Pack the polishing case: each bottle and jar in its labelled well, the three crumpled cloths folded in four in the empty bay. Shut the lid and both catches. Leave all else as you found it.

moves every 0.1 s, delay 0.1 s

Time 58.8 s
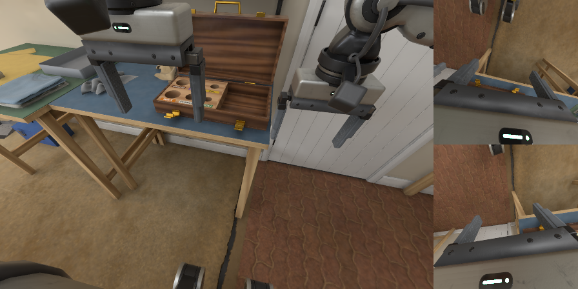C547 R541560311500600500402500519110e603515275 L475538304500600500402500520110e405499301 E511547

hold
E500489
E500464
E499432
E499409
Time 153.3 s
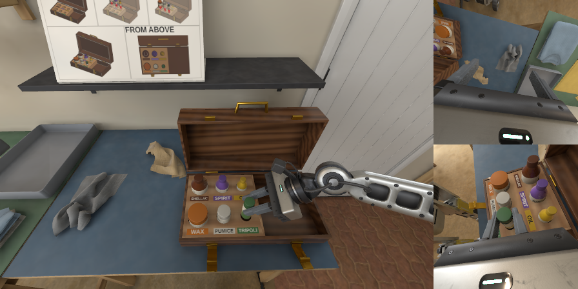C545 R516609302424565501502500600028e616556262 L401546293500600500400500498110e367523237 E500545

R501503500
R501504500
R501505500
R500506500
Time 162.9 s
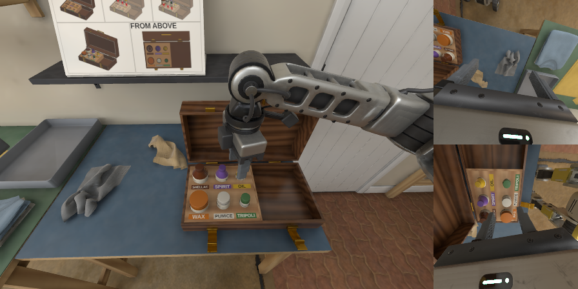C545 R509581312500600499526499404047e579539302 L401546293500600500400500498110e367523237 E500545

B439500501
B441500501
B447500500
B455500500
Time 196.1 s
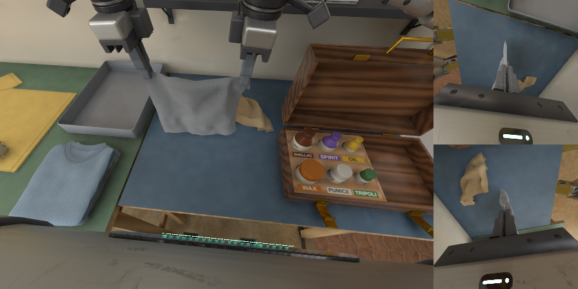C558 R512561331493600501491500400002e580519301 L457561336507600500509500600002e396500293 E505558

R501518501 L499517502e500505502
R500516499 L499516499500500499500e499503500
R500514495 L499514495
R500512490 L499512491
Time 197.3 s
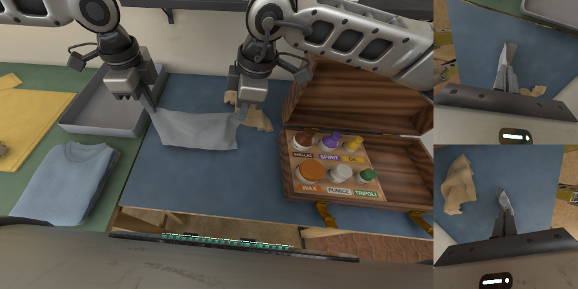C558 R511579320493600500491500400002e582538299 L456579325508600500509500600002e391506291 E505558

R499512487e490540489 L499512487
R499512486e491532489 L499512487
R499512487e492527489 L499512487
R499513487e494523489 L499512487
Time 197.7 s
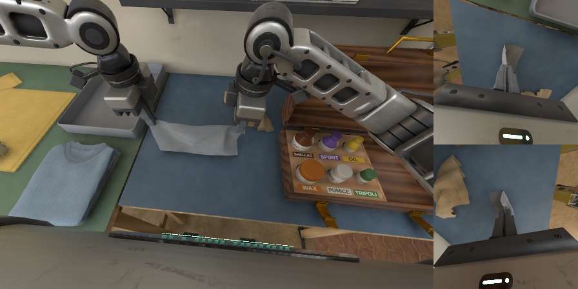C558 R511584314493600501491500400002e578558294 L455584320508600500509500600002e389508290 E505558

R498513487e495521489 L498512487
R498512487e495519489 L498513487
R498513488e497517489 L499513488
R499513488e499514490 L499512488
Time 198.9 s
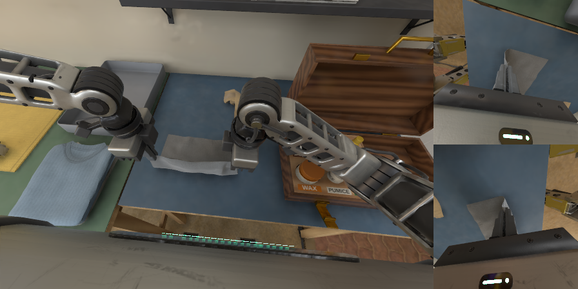C558 R509601298493600501491500400002e575578279 L454601303508600500509500600002e385518288 E505558

R502510509 L501511510e504508505
R501510513 L501510513
R501509515 L501509515
R501509516 L502509515
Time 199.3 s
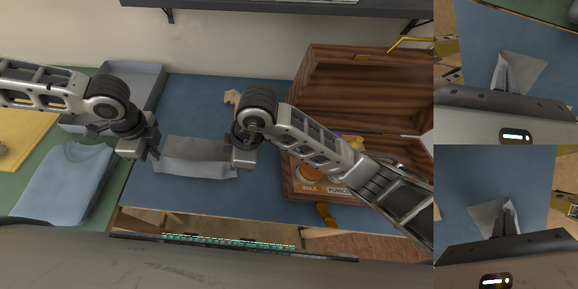C558 R509605301493600500491500400002e576579278 L454605307507600499509500600002e386522290 E505558

R502509516 L502509515
R502510515 L501510515
R502510513 L501510514
R501511512 L502510512
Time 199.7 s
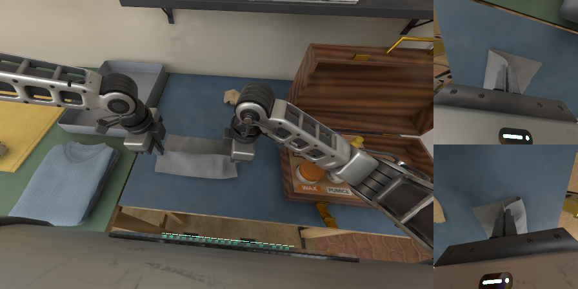C558 R510609308493600500491500400002e576578279 L455609313508600499509500600002e389523293 E505558

R501509510 L501509510
R501506507 L501507507
R500503504 L500503504
L500501502
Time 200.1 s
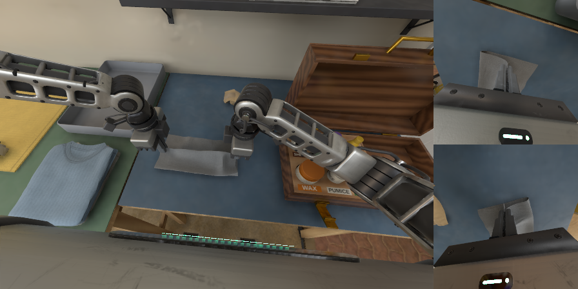C558 R511613312493600500491500400002e576578279 L455613318508600499509500600002e391525295 E505558

R500500500 L500500501
hold
hold
hold
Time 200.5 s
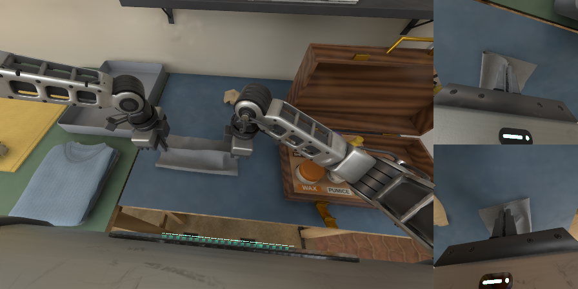C558 R511614313493600501491500400002e576578279 L455614318508600499509500600002e392525295 E505558

hold
R500501501 L500501502
R499502503500501500500 L499502504
R499503505 L499502506500501501500
R499503506500501500500 L499502507
R499503506500502500500 L499503508500501500500
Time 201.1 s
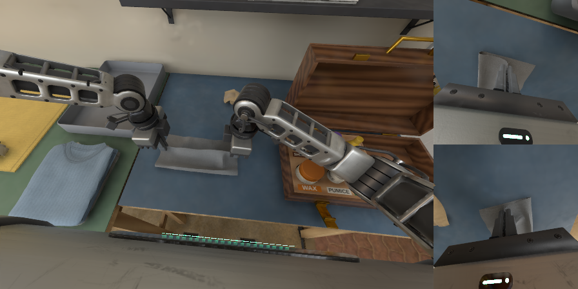C558 R510614314493600501490500401002e575578280 L455614320507600499510500600002e392526296 E505558

R498503506 L498504509500502500500
R498503506500501500500 L498504509
R499503506500501500500 L499503508500501500500
R499504505 L499503506500501500500
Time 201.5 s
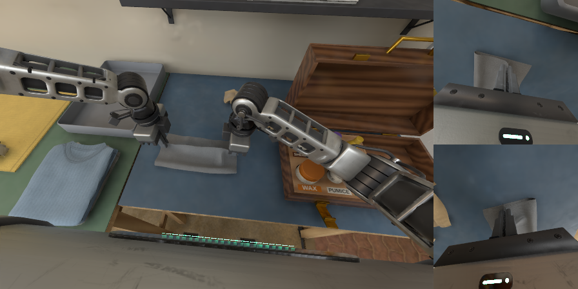C558 R510616316493600501488500401002e574578280 L454616324507600499512500599002e393526297 E505558

R499505503500501500500 L498505504500501500500
R499506499 L498506501
R499507496 L499507497
R499506496 L500507496
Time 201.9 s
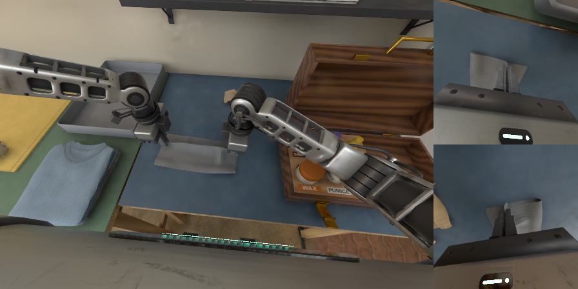C558 R509618318493600501487500401002e573578280 L454617325507600499513500599002e394527298 E505558

R500505497 L500505496
hold
hold
hold
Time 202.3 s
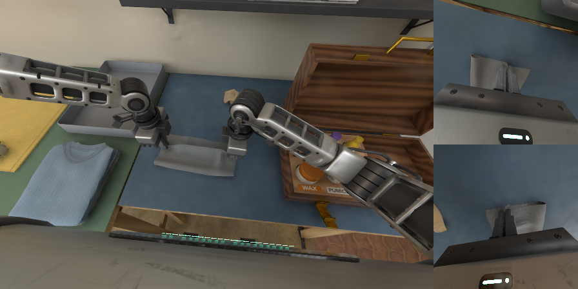C558 R509620316493600501487500401002e573579279 L454620324507600499513500599002e394528297 E505558

R500500501500500500504 L500501501500500500504
R500500502500501500507 L500501502500500500507
R500500503 L500501503
R500500504501500500507 L500501504500501500507
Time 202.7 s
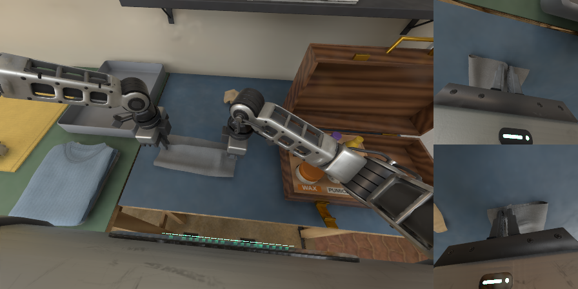C558 R509620317493600501486500401009e573579279 L454620324507600499513500599009e394528298 E505558

R500500504 L500501504
R500500503500500500506 L500501504500500500506e505497504
R500500504 L500501504e504498503
R501500504500500500507 L500501504500500500507
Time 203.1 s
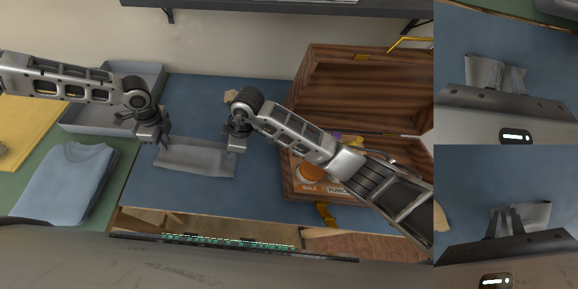C558 R509620318493600501486500401022e573578280 L454620326507600499514500599022e395528298 E505558

R501500504 L500501504
R501501504500500500507 L501501504500500500507
R500500504 L501501504
R500500504500500500507 L501501504500500500507
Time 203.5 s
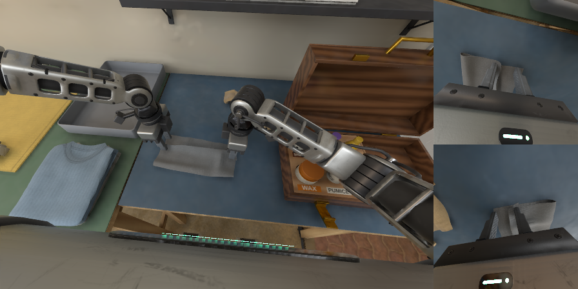C558 R510620320493600501486500401036e573578281 L454620328507600498514501599036e396528299 E505558

R501500504 L501501505
R501500504500500500503 L500501504501500500503
R500500503 L500501503
R500500502 L500501502
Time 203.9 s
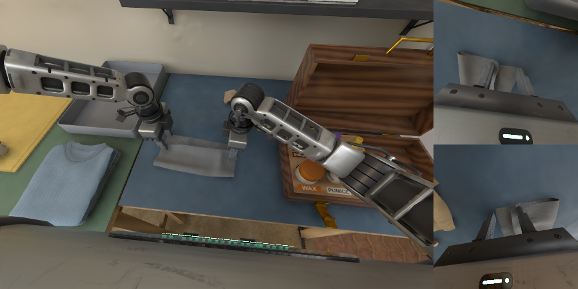C558 R510620322493600501486500401046e572577281 L454620329507600499514500599046e396528300 E505558

L500501502
hold
hold
R500498500 L500499500
R500496499 L500496499
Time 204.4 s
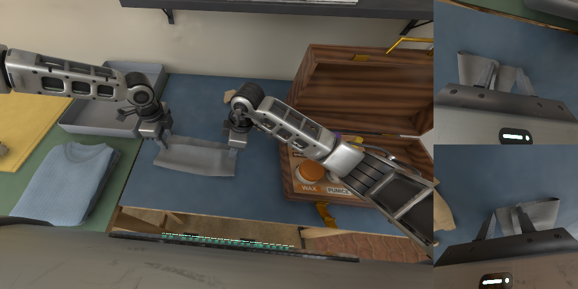C558 R510620322493600501486500401046e572577281 L454620330507600499514500599046e397529300 E505558

R500492498 L500492498
R500490497500499500500 L500490498
R499490498 L500489498
R499490498 L500489498
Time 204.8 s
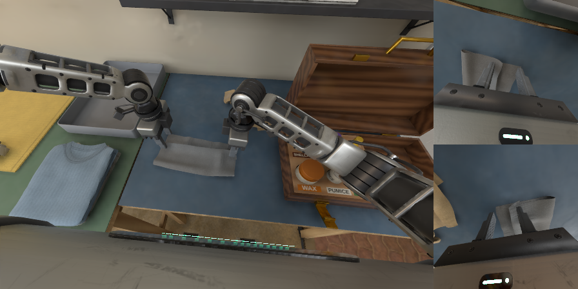C558 R510617321493600501487500401046e573577282 L454617329507600499514500599046e396527299 E505558

R499489498 L500489499
R500489499 L500489499
R500491499 L500491499
R500494499 L500494499
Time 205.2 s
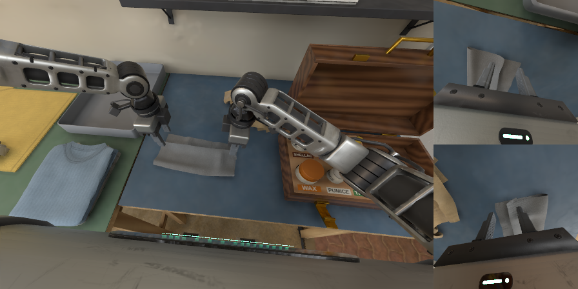C558 R510612321493600501487500401046e573576283 L454612328507600499514500599046e394525298 E505558

R500497500
L500499500
hold
hold
